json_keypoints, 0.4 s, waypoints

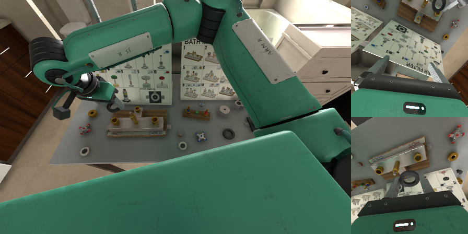R 442 147 178, 21 -11 -97, 39 92 -2, 55. L 644 55 360, 0 0 -100, 0 100 0, 110. Base. Camera 123 -15 526, 52 -13 -85, -24 -97 0
{"right": {"points": [416.7, 159.7, 294.2, 427.6, 112.3, 178.3, 456.6, 181.2, 176.9]}, "left": {"points": [643.8, 55.4, 480.0, 643.5, 120.5, 360.0, 643.6, -9.5, 359.9]}, "base": [0.0, 0.0, 0.000]}

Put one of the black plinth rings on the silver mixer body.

{"right": {"points": [417.4, 195.9, 231.9, 438.2, 156.6, 115.9, 452.9, 219.7, 115.2]}, "left": {"points": [643.7, 55.7, 479.8, 643.5, 120.8, 359.9, 643.7, -9.2, 359.7]}}
